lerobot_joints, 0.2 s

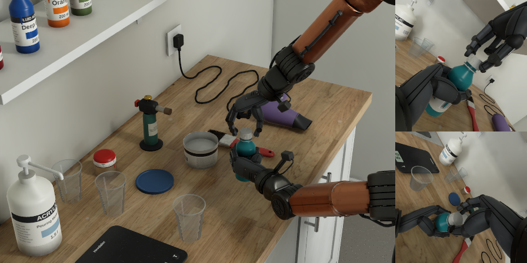R joints -19 28 -54 118 -53 -6 55, 465 -389 213, 1 0 -100, 88 -47 1, 39, tips 13 14 105, 19 65 105, 5 65 106, -9 34 55. L joints -19 105 31 53 109 38 -89, 454 -414 150, -34 -94 3, -94 34 -2, 15, tips 12 -24 103, 17 -55 104, 4 -48 104, -11 -52 101. Torso joints 281. Camera 918 878 1085, -21 -81 -54, -96 27 -2
{"right_j1.pos": -19.5, "right_j2.pos": 28.4, "right_j3.pos": -54.1, "right_j4.pos": 118.2, "right_j5.pos": -52.9, "right_j6.pos": -5.8, "right_j7.pos": 55.3, "right_grip.pos": 48, "right_thumb_x.pos": 12.9, "right_thumb_y.pos": 13.6, "right_thumb_z.pos": 104.5, "right_index_x.pos": 19.4, "right_index_y.pos": 64.9, "right_index_z.pos": 105.4, "right_middle_x.pos": 5.2, "right_middle_y.pos": 64.9, "right_middle_z.pos": 105.6, "right_ring_x.pos": -8.7, "right_ring_y.pos": 33.8, "right_ring_z.pos": 54.7, "left_j1.pos": -19.2, "left_j2.pos": 104.9, "left_j3.pos": 31.1, "left_j4.pos": 53.0, "left_j5.pos": 108.7, "left_j6.pos": 38.1, "left_j7.pos": -88.7, "left_grip.pos": 18, "left_thumb_x.pos": 12.5, "left_thumb_y.pos": -24.4, "left_thumb_z.pos": 103.1, "left_index_x.pos": 17.5, "left_index_y.pos": -55.1, "left_index_z.pos": 104.1, "left_middle_x.pos": 3.7, "left_middle_y.pos": -48.1, "left_middle_z.pos": 104.1, "left_ring_x.pos": -10.7, "left_ring_y.pos": -51.8, "left_ring_z.pos": 101.0, "t1.pos": 280.9}

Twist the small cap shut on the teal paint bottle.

{"right_j1.pos": -8.0, "right_j2.pos": 23.7, "right_j3.pos": -42.2, "right_j4.pos": 117.4, "right_j5.pos": -65.7, "right_j6.pos": -6.3, "right_j7.pos": 55.5, "right_grip.pos": 48, "right_thumb_x.pos": 12.8, "right_thumb_y.pos": 13.8, "right_thumb_z.pos": 104.6, "right_index_x.pos": 20.0, "right_index_y.pos": 65.4, "right_index_z.pos": 105.4, "right_middle_x.pos": 5.4, "right_middle_y.pos": 65.5, "right_middle_z.pos": 105.6, "right_ring_x.pos": -8.7, "right_ring_y.pos": 33.9, "right_ring_z.pos": 54.3, "left_j1.pos": -19.3, "left_j2.pos": 104.9, "left_j3.pos": 31.1, "left_j4.pos": 53.0, "left_j5.pos": 108.8, "left_j6.pos": 38.0, "left_j7.pos": -88.8, "left_grip.pos": 0, "left_thumb_x.pos": 15.2, "left_thumb_y.pos": -39.7, "left_thumb_z.pos": 98.8, "left_index_x.pos": 17.2, "left_index_y.pos": -45.2, "left_index_z.pos": 101.7, "left_middle_x.pos": 3.7, "left_middle_y.pos": -46.7, "left_middle_z.pos": 103.6, "left_ring_x.pos": -10.6, "left_ring_y.pos": -50.5, "left_ring_z.pos": 100.7, "t1.pos": 281.2}
